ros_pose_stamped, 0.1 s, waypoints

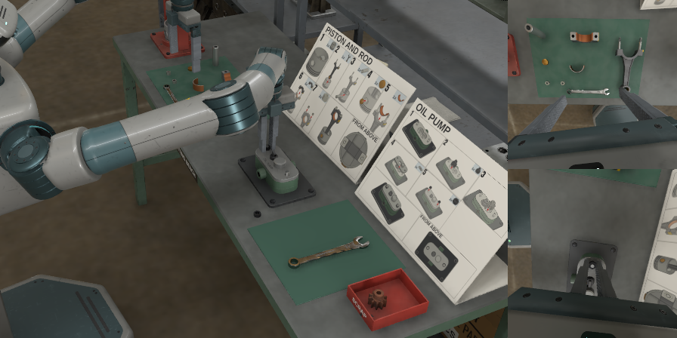R 685 -215 870, 0 0 -100, 99 -16 0, 17. L 660 196 953, 0 0 -100, 0 -100 0, 128. Base. Camera -193 -1442 1958, 45 65 -61, 84 -55 2
right_pose: {position: {x: 0.6853, y: -0.2151, z: 0.8704}, orientation: {x: 0.762, y: 0.648, z: 0.000, w: 0.001}}
right_gripper: {position: 0.0172}
left_pose: {position: {x: 0.6596, y: 0.1964, z: 0.9533}, orientation: {x: -1.000, y: -0.001, z: 0.001, w: 0.001}}
left_gripper: {position: 0.1280}
base: {forward: 0.0000, left: 0.0000, turn_left: 0.000}

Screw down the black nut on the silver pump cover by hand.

right_pose: {position: {x: 0.6854, y: -0.2146, z: 0.8705}, orientation: {x: 0.760, y: 0.650, z: 0.000, w: 0.001}}
right_gripper: {position: 0.0262}
left_pose: {position: {x: 0.6600, y: 0.1958, z: 0.9537}, orientation: {x: -1.000, y: -0.001, z: 0.001, w: 0.001}}
base: {forward: 0.0004, left: -0.0002, turn_left: 0.000}
